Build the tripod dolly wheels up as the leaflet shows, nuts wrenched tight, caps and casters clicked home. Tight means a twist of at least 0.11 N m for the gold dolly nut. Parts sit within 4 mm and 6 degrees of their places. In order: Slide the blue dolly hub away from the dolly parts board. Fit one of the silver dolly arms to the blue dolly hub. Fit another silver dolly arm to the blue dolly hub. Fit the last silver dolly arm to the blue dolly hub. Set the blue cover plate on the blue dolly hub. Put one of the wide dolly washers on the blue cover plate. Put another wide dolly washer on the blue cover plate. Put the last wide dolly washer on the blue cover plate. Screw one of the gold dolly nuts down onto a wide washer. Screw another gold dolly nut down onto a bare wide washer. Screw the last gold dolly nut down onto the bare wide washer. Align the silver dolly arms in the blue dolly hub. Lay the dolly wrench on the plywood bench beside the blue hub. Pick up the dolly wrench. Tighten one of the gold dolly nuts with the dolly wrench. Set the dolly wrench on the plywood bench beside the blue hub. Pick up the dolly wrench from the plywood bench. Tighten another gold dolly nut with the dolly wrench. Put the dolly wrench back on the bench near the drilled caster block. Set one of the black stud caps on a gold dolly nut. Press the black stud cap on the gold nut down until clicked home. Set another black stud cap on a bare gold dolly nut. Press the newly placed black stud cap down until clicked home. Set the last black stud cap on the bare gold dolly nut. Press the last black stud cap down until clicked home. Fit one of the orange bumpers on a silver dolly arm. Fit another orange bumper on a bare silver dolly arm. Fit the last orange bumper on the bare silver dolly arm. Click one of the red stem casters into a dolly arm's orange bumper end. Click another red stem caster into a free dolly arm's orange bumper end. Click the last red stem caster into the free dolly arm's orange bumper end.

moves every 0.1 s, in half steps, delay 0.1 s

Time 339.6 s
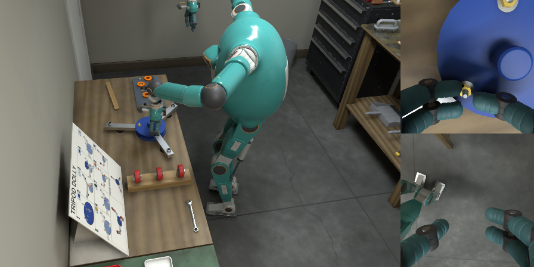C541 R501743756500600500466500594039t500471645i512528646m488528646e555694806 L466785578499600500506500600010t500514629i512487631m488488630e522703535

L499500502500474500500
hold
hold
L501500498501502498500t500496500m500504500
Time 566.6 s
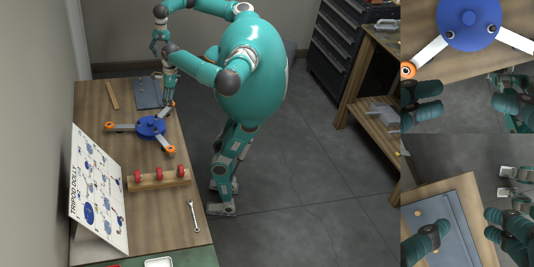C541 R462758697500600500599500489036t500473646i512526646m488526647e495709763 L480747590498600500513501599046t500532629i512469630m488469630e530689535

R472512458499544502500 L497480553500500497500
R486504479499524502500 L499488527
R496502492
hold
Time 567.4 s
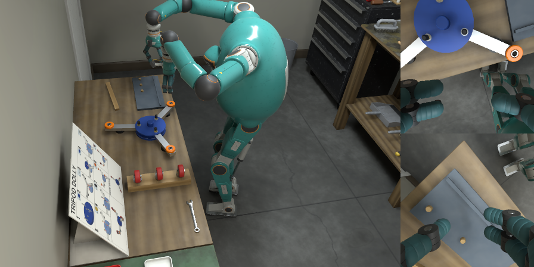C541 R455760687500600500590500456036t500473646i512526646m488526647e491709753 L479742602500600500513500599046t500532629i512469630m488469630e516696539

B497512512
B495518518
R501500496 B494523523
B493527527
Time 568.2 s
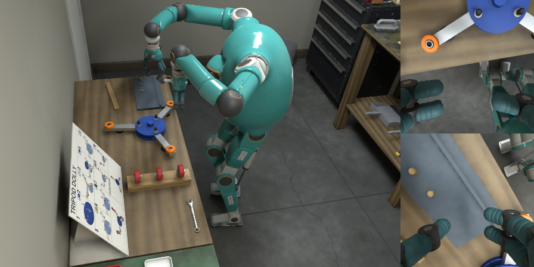C541 R457761652500600500595500468036t500473646i512526646m488526647e484709725 L492742571500600500500500600046t500532629i512469630m488469630e535696516

B490536536
B490535535
B491533534
B492531531
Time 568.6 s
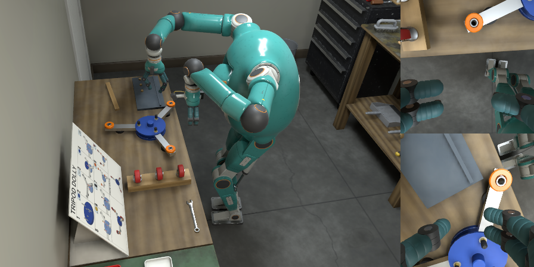C541 R462760624500600500598500479036t500473646i512526646m488526647e480709700 L505743548500600500489500599046t500532629i512469630m488469630e554696498

B493528527
B494524524
B495519519
B497513514
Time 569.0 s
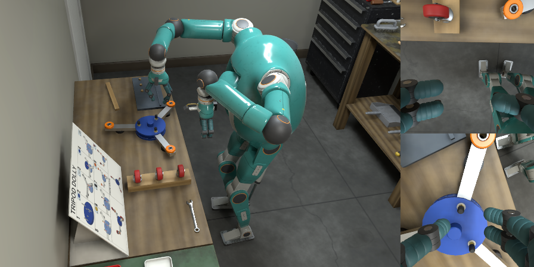C541 R467760604500600501599500486036t500473646i512526646m488526647e480709680 L516743531500600500481500598046t500532629i512469630m488469630e570696485

B498508508
L498500504 B499503504
B500503503
B501508508
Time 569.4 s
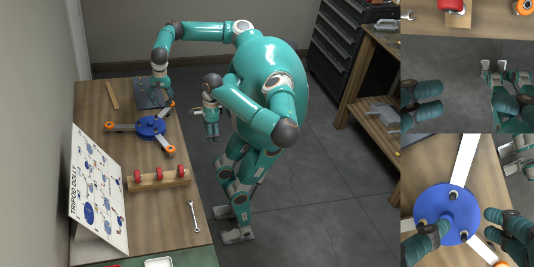C541 R469760599500600500599500489036t500473646i512526646m488526647e480709673 L520743527500600500479500598046t500532629i512469630m488469630e576696481

B502515514
B502520520
B503525524
B503529528
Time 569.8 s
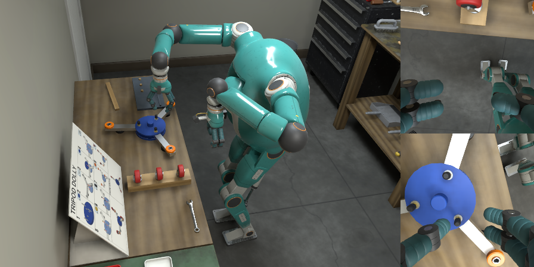C541 R470761588500600500600500493036t500473646i512526646m488526647e478709664 L525743518500600500475500597046t500532629i512469630m488469630e581697475

B503532531
B503534533
B503536535
B503537537
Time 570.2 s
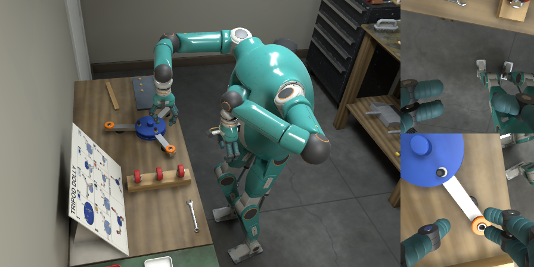C541 R476760564500600500600500503036t500473646i512526646m488526647e476709641 L536742500500600500466500594046t500532629i512469630m488469630e596696463

B503536536
B503535535
B503534534
B503532531
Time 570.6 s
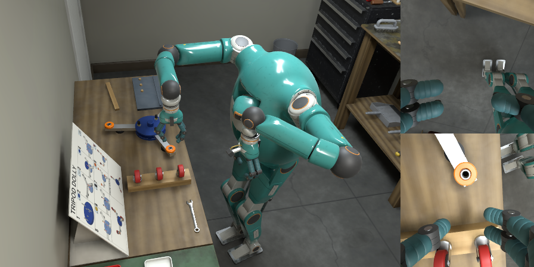C541 R485760537500600500599500513036t500473646i512526646m488526647e477709614 L552743480500600500456500590046t500532629i512469630m488469630e615696450

B503528528
B503524524
B502520519
B501514514
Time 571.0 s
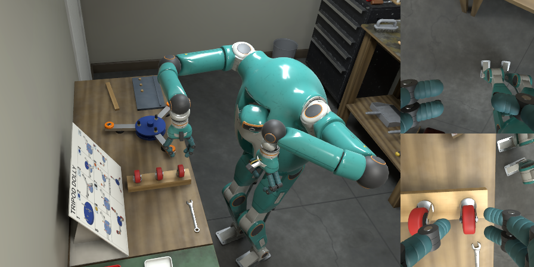C541 R493760518500600501598500521036t500473646i512526646m488526647e479709593 L564743466500600500449500586046t500532629i512469630m488469630e631696441

B501509509
hold
hold
hold
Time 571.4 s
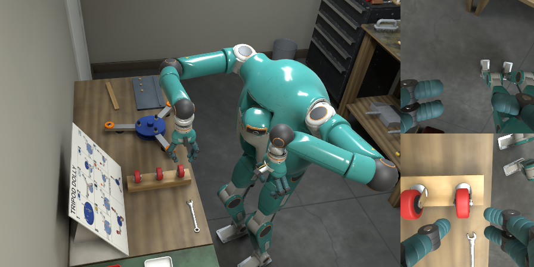C541 R496760513500600501597500524036t500473646i512526646m488526647e481709586 L568743463500600500447500585046t500532629i512469630m488469630e637696438

hold
hold
hold
hold
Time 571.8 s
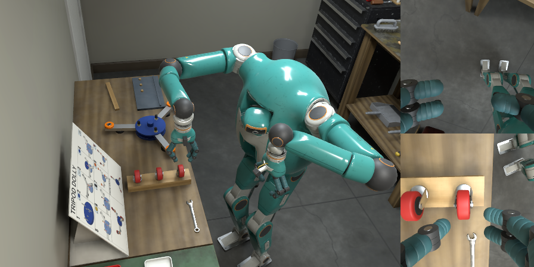C541 R495760513500600500597500523036t500473646i512526646m488526647e480709586 L568743463500600500447500585046t500532629i512469630m488469630e637696438

hold
E498500
E486500
E462500
E431500
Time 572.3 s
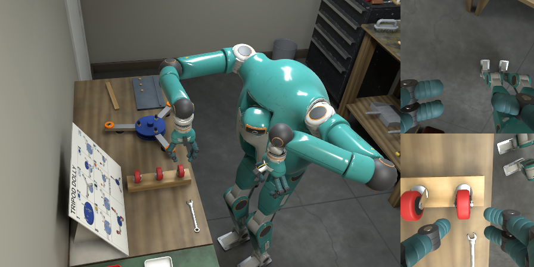C541 R495760513500600500597500523036t500473646i512526646m488526647e480709586 L568743463500600500447500585046t500532629i512469630m488469630e637696438

E400500
E373500
E353500
E342500
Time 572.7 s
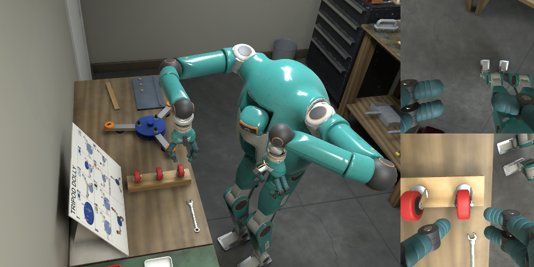C541 R495760513500600500597500523036t500473646i512526646m488526647e480709586 L568743463500600500447500585046t500532629i512469630m488469630e637696438

E340500
E348500
E365500
E389500
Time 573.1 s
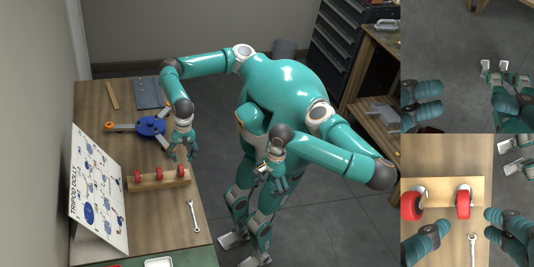C541 R495760513500600500597500523036t500473646i512526646m488526647e480709586 L568743463500600500447500585046t500532629i512469630m488469630e637696438

E420500
E453500
hold
hold
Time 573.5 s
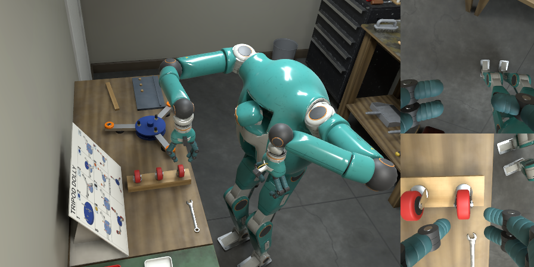C541 R495760513500600500597500523036t500473646i512526646m488526647e480709586 L568743463500600500447500585046t500532629i512469630m488469630e637696438

hold
hold
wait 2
R500508502
R503516506
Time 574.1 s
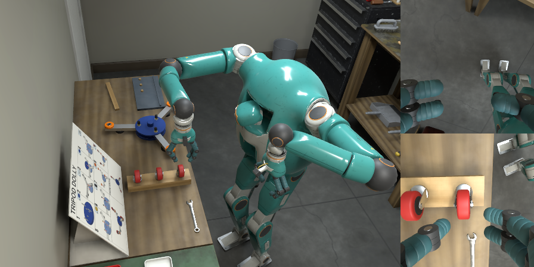C541 R495761513500600500597500523036t500473646i512526646m488526647e480709586 L568743463500600500447500585046t500532629i512469630m488469630e637696438

R503520506
R503518506500498500500
hold
hold
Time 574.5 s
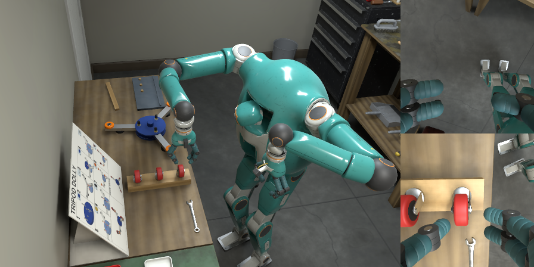C541 R496764514500600500597500524036t500473646i512526646m488526647e480711587 L568743463500600500447500585046t500532629i512469630m488469630e637696438

hold
R492512497500504500500t500503499i500499500m500497499
R487524494498508500500t500508498i500495499m500494498
R489532493498508500500t500503499i500499500m500497499
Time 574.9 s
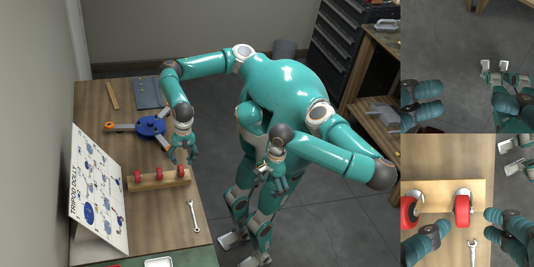C541 R495766514500600500597500522034t500474645i512526646m488525647e480712587 L568742463500600500447500585046t500532629i512469630m488469630e637696438

R493532495t500507498i500495499m500494499
R498530498t500498501i500500501m500501501
R500526500
R500514500
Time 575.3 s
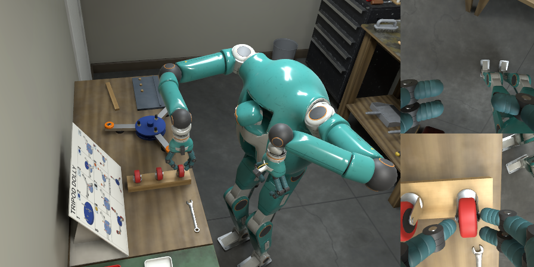C541 R494773513500600499598500520026t500478644i512523646m488521646e480715587 L568743463500600500447500585046t500532629i512469630m488469630e637697438

hold
R500500500
hold
Rt500504500i500495500m500496500
Rt500510500i500489500m500495500
Rt500505500i500495500m500495500
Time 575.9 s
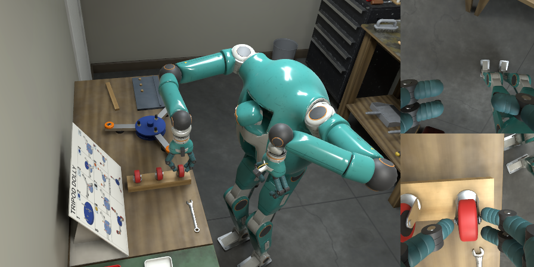C541 R494774513500600499598500520026t500478645i512521647m488521647e480716587 L568743463500600500447500585046t500532629i512469630m488469630e637696438

Rt500505500i500494500m500495500
Rt500499500i500499500m500495500
Rt500501499i500498499m500499499
Rt500513495i500490496m500491497
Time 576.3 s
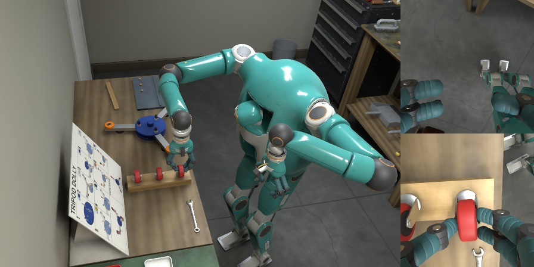C541 R494774513500600499598500520018t500481646i512517647m488517647e480716587 L568743463500600500447500585046t500532629i512469630m488469630e637696438

Rt500525488i500482492m500484493
Rt500531483i500476489m500477490
Rt500529484
Ri500475488m500477489
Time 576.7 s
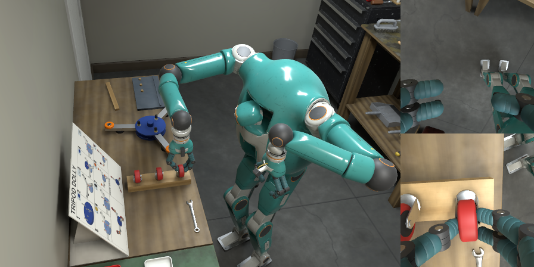C541 R494774513500600499598500520014t500485644i512516647m488516646e480716587 L568743463500600500447500585046t500532629i512469630m488469630e637697438

Ri500474488
hold
R500496500
R500484500
R500468500
R500450500
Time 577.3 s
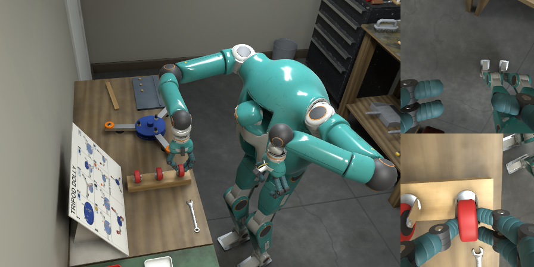C541 R494773513500600499598500520014t500485644i512516647m488516646e480716587 L568743463500600500447500585046t500532629i512469630m488469630e637696438

R500436500
R495418505502502500500
R485408512502508500500
R460424534500522500500
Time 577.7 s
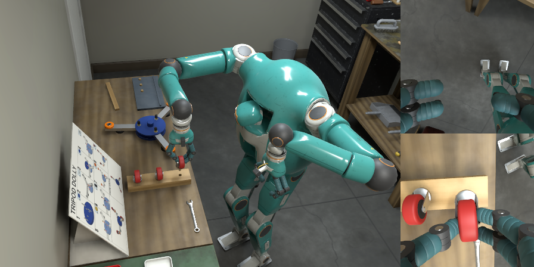C541 R493759514500600500598500519014t500485644i512516647m488516646e480708587 L568743463500600500447500585046t500532629i512469630m488469630e637696438

R433454555500536500500
R416482570500544500500
R413494572500546500500
R413500572500548500500
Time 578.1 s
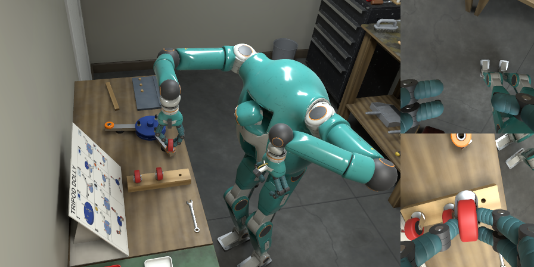C541 R481748524500600500600500496013t500485644i512516647m488516646e477702598 L568743463500600500447500585046t500532629i512469630m488469630e637697438

R414500570500546500500
R415500572502546500500
R413498572502548500500
R413500572500548500500
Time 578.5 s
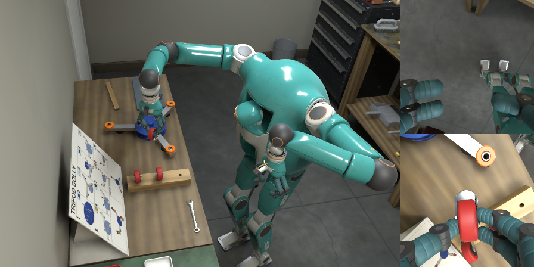C541 R462748539500600500592500462013t500485644i512516647m488516646e475702612 L568743463500600500447500585046t500532629i512469630m488469630e637696438

R413500572500546500500
R413500572500546500500
R413500572500548500500
R412500570500548502500
